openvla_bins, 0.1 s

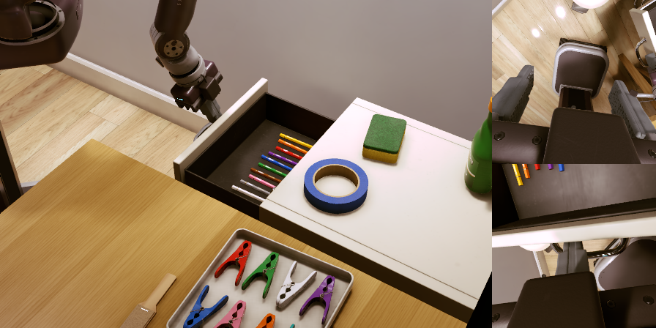R -63 -96 1533, 34 60 72, -54 75 -38, 0. L -82 -502 1521, 1 72 69, 19 68 -71, 94. Camera 1079, -1 -72 -69

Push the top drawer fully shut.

144 136 120 125 133 125 0 128 128 128 128 128 128 255
